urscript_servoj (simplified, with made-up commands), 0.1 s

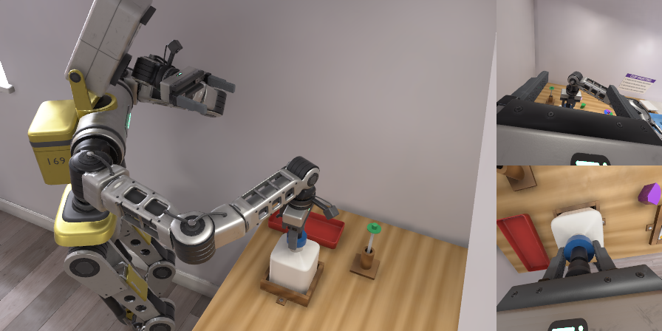R joints 82 45 -77 80 -97 96 64, 522 -274 171, 0 0 -100, -50 -86 0, 49. L joints 79 -10 -51 128 13 -103 -127, 342 -126 502, 79 -60 -7, -60 -80 3, 110. Torso joints 424. Base. Camera 305 -1057 1020, 9 79 -61, 99 -12 0
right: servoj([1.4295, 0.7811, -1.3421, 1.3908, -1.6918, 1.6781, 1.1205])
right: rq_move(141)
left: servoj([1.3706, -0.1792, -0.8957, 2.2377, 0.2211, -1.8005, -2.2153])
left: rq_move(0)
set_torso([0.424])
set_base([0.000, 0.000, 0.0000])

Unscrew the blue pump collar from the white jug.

right: servoj([1.4365, 0.7780, -1.3524, 1.3826, -1.6865, 1.6740, 0.6426])
right: rq_move(155)
left: servoj([1.3698, -0.1783, -0.8954, 2.2370, 0.2215, -1.7990, -2.2157])
set_base([0.000, 0.000, -0.0002])
